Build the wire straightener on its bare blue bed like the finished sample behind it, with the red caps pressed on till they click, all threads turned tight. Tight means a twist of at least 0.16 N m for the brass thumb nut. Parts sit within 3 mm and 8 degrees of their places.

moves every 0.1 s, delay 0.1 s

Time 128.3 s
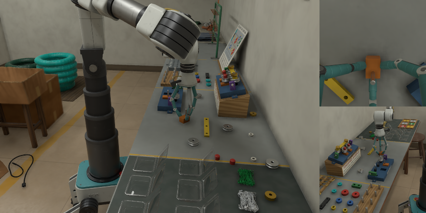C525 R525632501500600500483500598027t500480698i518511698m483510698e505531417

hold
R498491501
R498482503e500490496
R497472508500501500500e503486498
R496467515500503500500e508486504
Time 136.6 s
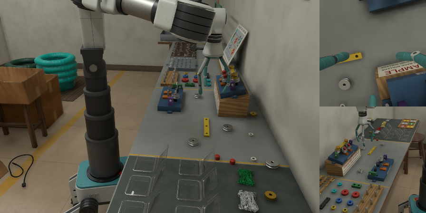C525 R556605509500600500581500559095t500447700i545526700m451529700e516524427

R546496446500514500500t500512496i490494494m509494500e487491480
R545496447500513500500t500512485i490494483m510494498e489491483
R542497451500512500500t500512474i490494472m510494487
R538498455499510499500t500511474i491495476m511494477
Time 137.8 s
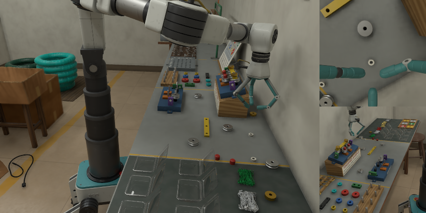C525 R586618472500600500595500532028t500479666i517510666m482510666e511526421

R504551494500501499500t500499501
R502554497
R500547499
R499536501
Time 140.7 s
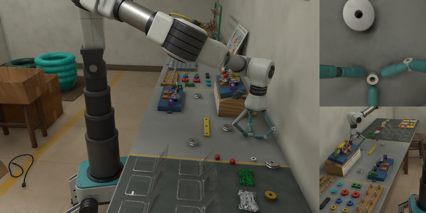C525 R587644470500600500595500531029t500479667i518511667m482510667e512536427

Rt500505500i496498500m504497500
Ri496498500m504497500
Rt500504500i496498500m504498500
Rt500504501i496497500m504498500
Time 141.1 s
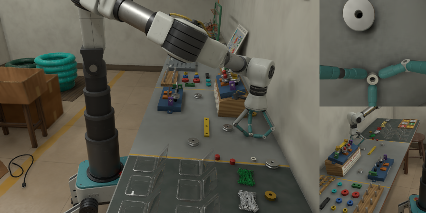C525 R587644470500600500595500532019t500484667i514508667m486507667e512537427

Rt500504501i496497500m504498500
Rt500499501i500500501m501500500
Rt500501499i498499498m503498498
Rt500503498i495497497m505497497
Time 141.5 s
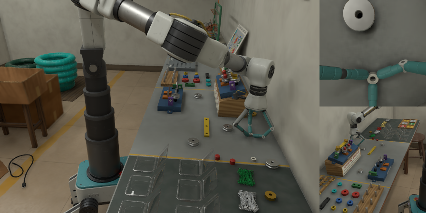C525 R587644470500600500595500532015t500486667i512507668m488507668e512537427

hold
hold
R499490501
R499479501
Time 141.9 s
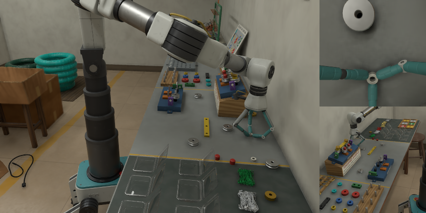C525 R587644470500600500595500532013t500486666i511506667m489506667e512536427

R498464501e500483491
R497454502
R495450505
R492453508500499501500
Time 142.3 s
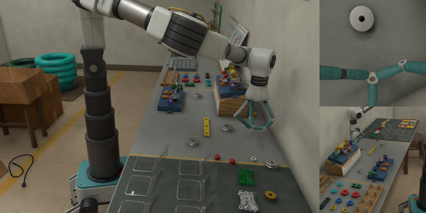C525 R587631470501600500595499531013t500486667i511506667m489506667e511530423

R489459512
R487464516500498501500
R483471520500498501500
R480476524500497500500
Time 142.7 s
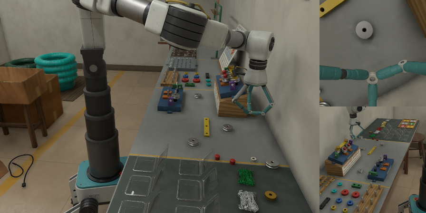C525 R583619475500600500594500533013t500486667i511506667m489506667e511526421

R476483527500497500500
R473489531500496500500e502496501
R468495537500495501500
R463499544500494501500
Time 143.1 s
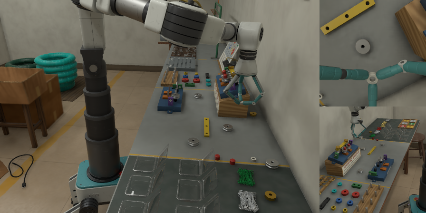C525 R575614485500600500593500537013t500486667i511506667m489506667e511524421

R458502550500493501500
R455503553500493500500
R454503554500492500500
R454502554500492500500e512508520
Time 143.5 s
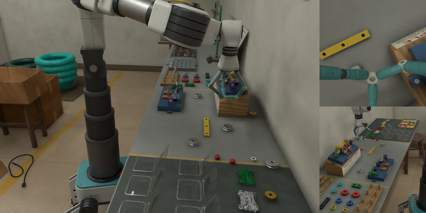C525 R561615502500600500589500545013t500486667i511506667m489506667e514528425

R454502554500491501500
R454502554501491500500
R454503554501491501500
R454503553501492500500
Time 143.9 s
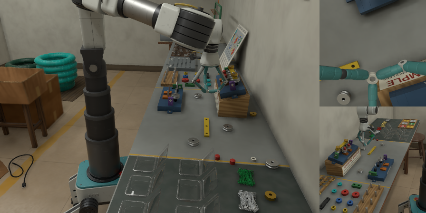C525 R546617520500600500584500554013t500486667i511506667m489506667e519531434

R454503553500492500500e515512537
R454503554500492500500
R454503554500492500500
R454503554500493500500
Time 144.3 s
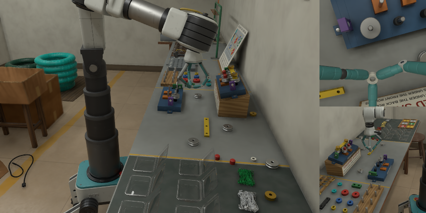C525 R532618539500600500579500562013t500486667i511506667m489506667e524536448

R454504553500493500500
R455505552501494500500
R459507548501495500500e504514548
R464510542501496500500
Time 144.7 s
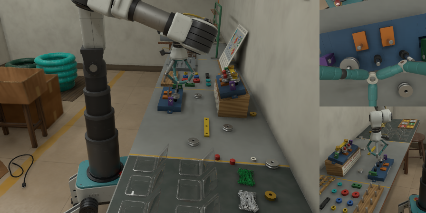C525 R517620556500600500574500567013t500486667i511506667m489506667e527542466

R475513529
R485515517500499500500t500504498i496498498m503497498
R493512507
hold
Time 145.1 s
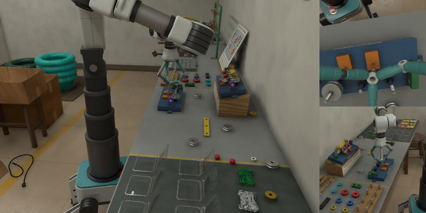C525 R511625564500600500573500569013t500487666i511507667m489506667e527545474

hold
R500499501
hold
hold
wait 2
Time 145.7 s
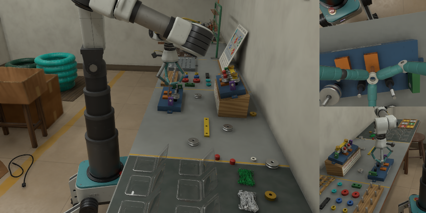C525 R511625564500600500573500569013t500487666i511507667m488506667e527546474

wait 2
R500500501
R500501501
R500503501
R499505501
R499506500
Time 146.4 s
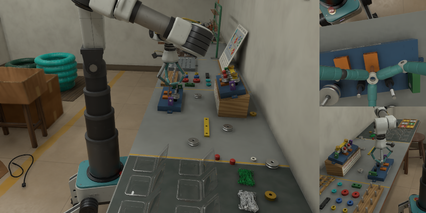C525 R511626564500600500573500569013t500487666i511507667m488506667e527546474

R499508500
R499513500
R498519500
R499521501
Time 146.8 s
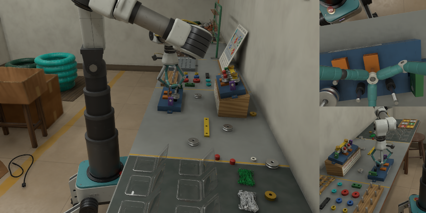C525 R511630564500600500573500569013t500487666i511507667m489506667e526548474

R499519501
R499512501t500503499m505498498
hold
hold
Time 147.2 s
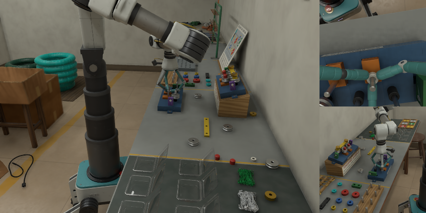C525 R511635564500600500573500569013t500487666i511507667m489506667e525551475

hold
Rt500501499i498499499m502499499
R499497501t500499500i499500500m500499500
R499489500i501500500m499500500
R499478500t500499500i501501500m499501500
R501468498t500498500i502501500m498502500e508482495
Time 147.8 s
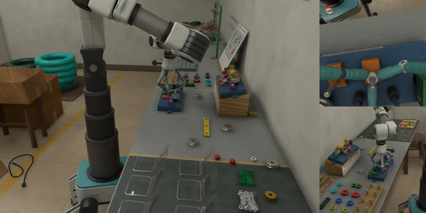C525 R511634564500600500573500569016t500485666i512507667m488506668e525550474

R502463495t500497500i502501500m498502500
R505465489500499500500t500495501i505503500m494503500
R508470483500498501500
R512478476500497501500t500497501m497502500
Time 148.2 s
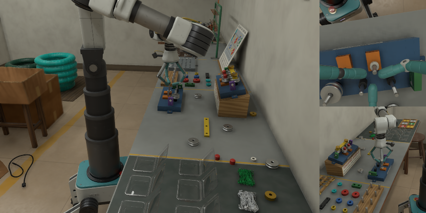C525 R512622562500600501572499569026t500481667i516510667m483509668e528543471

R515484470499496500500
R519492462499495500500
R521498456499494500500
R525505449500493500500
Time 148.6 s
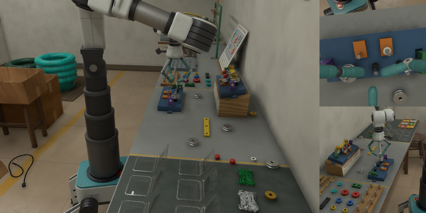C525 R518618551500600500569500573029t500479668i518511667m482511668e527539458

R528508444500491500500e485486443
R530509441500490500500e482484442
R531509440499489500500e480483445
R530509441499489499500e477486448
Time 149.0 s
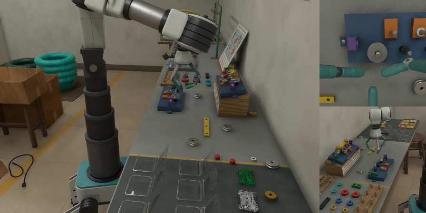C525 R527620532499600501561500579029t500479668i518511667m482511668e521534439

R530510440499488499500e475486451
R530510440500488499500e473488454
R531510440500488500500e474486458
R530510441500488500500
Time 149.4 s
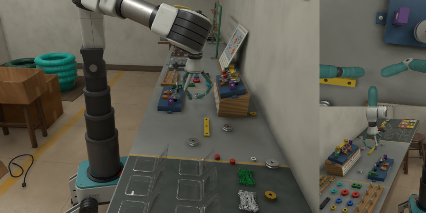C525 R537624511500600501550500587029t500479668i518511667m482511668e512529424

R531509440499487500500
R530509440499487499500
R530509440499487499500
R530510440500487499500
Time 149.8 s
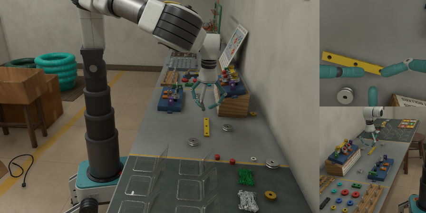C525 R547628491500600500536500593029t500479668i518511667m482511668e504526413

R530510440500487500500e482490481
R530510440500488500500e485491485
R530509440499489499500e488491488
R530509440499489499500e490496491
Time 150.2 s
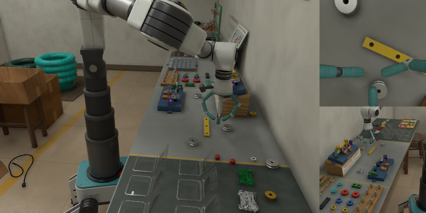C525 R557632470499600501522499598029t500479668i518511667m482511668e498523408

R530509440499489499500e492498493
R531509440500490499500e495500496
R530510441500491499500
R528510444499493499500
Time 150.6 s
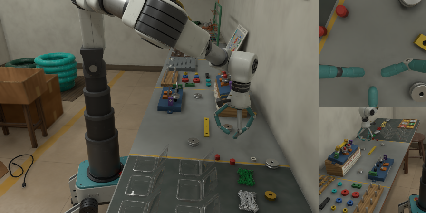C525 R567635449500600501510499599029t500479668i518511667m482511668e496522406

R525511449499494500500
R519512462499496500500
R513512476
R505508489
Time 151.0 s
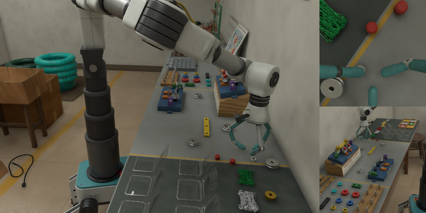C525 R575640433499600501504499600029t500479668i518511667m482511668e497524408

R501503496499499499500
hold
hold
R499498501
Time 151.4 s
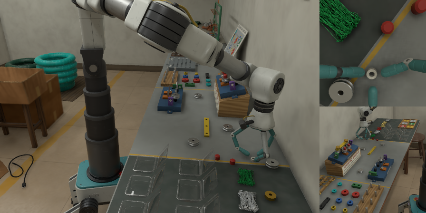C525 R576641430500600500502500600029t500479668i518511667m482511668e497525408

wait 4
R498497501
hold
hold
hold
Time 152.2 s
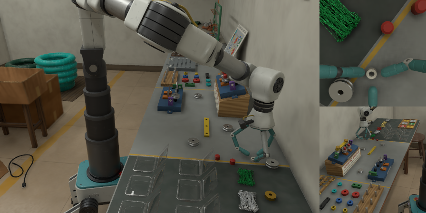C525 R576641431500600500502500600029t500479668i518511667m482511668e497524408

hold
R499505499
R498511498
R498511498
hold
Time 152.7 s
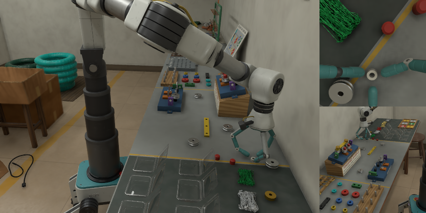C525 R576643430500600500502500600029t500479668i518511667m482511668e498526408

hold
hold
Rt500504501i496497500m504497500
hold
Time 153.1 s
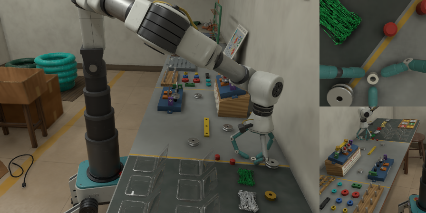C525 R576644430500600500503500600027t500480667i517510667m483510668e498526408

Rt500504500i496497500m504497500
Rt500505500i496498500m505498500
Ri496498500m505498500
Rt500504501i496498500m505498500
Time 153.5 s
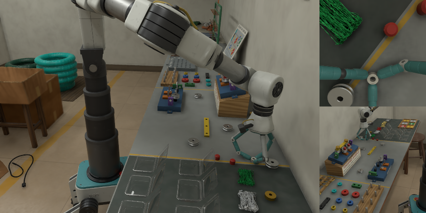C525 R576644429500600500502500600015t500486667i512507668m488507668e498526408

Rt500501499i498499498m502499498
Rt500503497i495497496m505497496
hold
Rt500503499i496498498m504497498
hold
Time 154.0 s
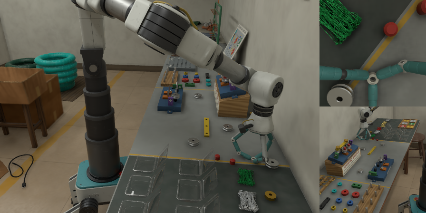C525 R576644430500600500502500600013t500487666i512506667m489506667e498526409

hold
R497492504
R494485508500501500500
R488479520
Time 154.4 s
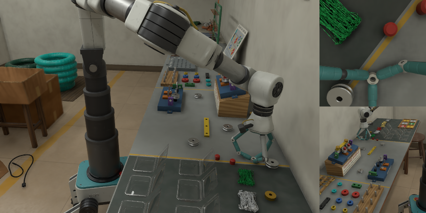C525 R576644430500600500502500600013t500487667i511507667m489506667e497525408

R480478532500502500500e493489492
R472481545500503500500
R468484552500505500500
R466486556501505500500
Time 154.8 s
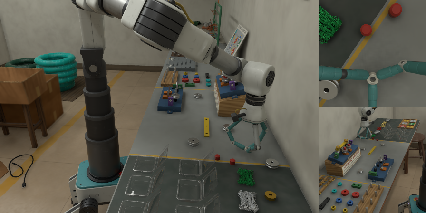C525 R570637441500600500505500600013t500487667i511507667m489506667e495522405

R465487558501506500500
R465488559501506501500
R465488559500507501500e507502506
R465488558500507501500e511501509
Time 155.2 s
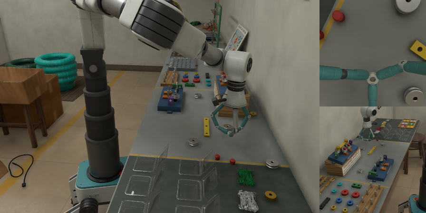C525 R559633460500600500512500599013t500487667i511507667m489506667e495523406

R465488558500507500500
R465488558500507500500
R465488558500507500500
R466488558501507501500
